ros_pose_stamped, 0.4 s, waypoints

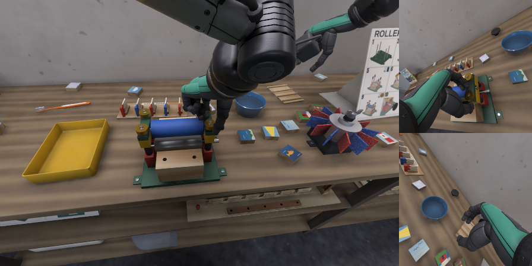R 619 -394 191, 1 1 -100, 91 42 1, 38, tips 15 21 124, 24 73 126, 6 73 125, -10 40 66, -21 39 60. L 430 -71 152, 1 1 -100, -94 -34 -1, 40, tips 15 -20 125, 23 -75 126, 7 -75 125, -10 -40 66, -22 -39 59. Base. Head -7 36. Camera 162 -11 393, 69 -10 -71, -12 -99 2
right_pose: {position: {x: 0.6185, y: -0.3944, z: 0.1915}, orientation: {x: 0.538, y: 0.843, z: 0.005, w: 0.000}}
right_gripper: {position: 0.0377}
right_thumb: {thumb_x: 0.0148, thumb_y: 0.0205, thumb_z: 0.1240}
right_index: {index_x: 0.0238, index_y: 0.0731, index_z: 0.1255}
right_middle: {middle_x: 0.0064, middle_y: 0.0734, middle_z: 0.1250}
right_ring: {ring_x: -0.0101, ring_y: 0.0400, ring_z: 0.0659}
right_little: {little_x: -0.0211, little_y: 0.0388, little_z: 0.0599}
left_pose: {position: {x: 0.4300, y: -0.0709, z: 0.1524}, orientation: {x: -0.820, y: 0.573, z: -0.002, w: 0.004}}
left_gripper: {position: 0.0397}
left_thumb: {thumb_x: 0.0145, thumb_y: -0.0198, thumb_z: 0.1247}
left_index: {index_x: 0.0233, index_y: -0.0745, index_z: 0.1257}
left_middle: {middle_x: 0.0066, middle_y: -0.0745, middle_z: 0.1251}
left_ring: {ring_x: -0.0096, ring_y: -0.0401, ring_z: 0.0659}
left_little: {little_x: -0.0216, little_y: -0.0393, little_z: 0.0590}
base: {forward: 0.0000, left: 0.0000, turn_left: 0.000}
head: {pan: -0.122, tilt: 0.621}

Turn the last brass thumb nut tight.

right_pose: {position: {x: 0.6183, y: -0.3944, z: 0.1918}, orientation: {x: 0.538, y: 0.843, z: 0.005, w: 0.000}}
right_gripper: {position: 0.0379}
right_thumb: {thumb_x: 0.0149, thumb_y: 0.0203, thumb_z: 0.1240}
right_index: {index_x: 0.0237, index_y: 0.0736, index_z: 0.1253}
right_middle: {middle_x: 0.0065, middle_y: 0.0735, middle_z: 0.1249}
right_ring: {ring_x: -0.0101, ring_y: 0.0401, ring_z: 0.0656}
right_little: {little_x: -0.0209, little_y: 0.0387, little_z: 0.0600}
left_pose: {position: {x: 0.4274, y: -0.0723, z: 0.1520}, orientation: {x: -0.887, y: 0.462, z: 0.004, w: 0.004}}
left_gripper: {position: 0.0391}
left_thumb: {thumb_x: 0.0149, thumb_y: -0.0201, thumb_z: 0.1247}
left_ring: {ring_x: -0.0097, ring_y: -0.0402, ring_z: 0.0659}
left_little: {little_x: -0.0214, little_y: -0.0393, little_z: 0.0590}
head: {pan: -0.123, tilt: 0.621}
